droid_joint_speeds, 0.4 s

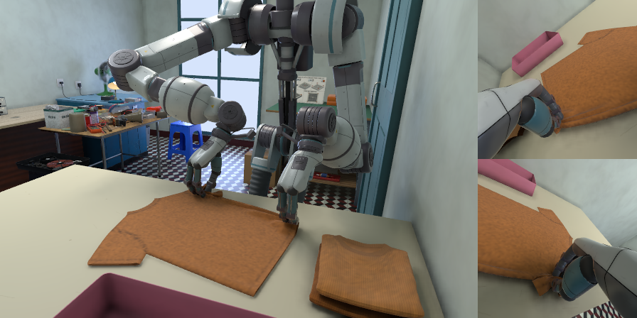R joints 77 32 -110 124 23 -97 123, 473 -35 839, 0 0 -100, 94 -35 0, 2, tips 23 50 151, 30 71 153, 6 73 153. L joints 6 13 1 126 8 -89 10, 504 263 857, -10 -1 -100, -99 -8 10, 0, tips 20 -59 149, 30 -67 154, 6 -64 152. Torso joints 552. Base. Camera 1207 520 1245, -82 -49 -31, -52 85 3

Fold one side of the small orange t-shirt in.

[0.00, 0.01, 0.01, -0.01, 0.01, 0.01, -0.01, 1.00, 0.000, 0.002, -0.001, 0.001, -0.004, -0.001, 0.000, -0.005, -0.002, 0.00, 0.00, 0.00, 0.00, 0.00, 0.00, 0.00, 1.00, 0.000, 0.000, 0.000, 0.000, 0.000, 0.000, 0.000, 0.000, 0.000, 0.000, 0.000, 0.000, 0.000]
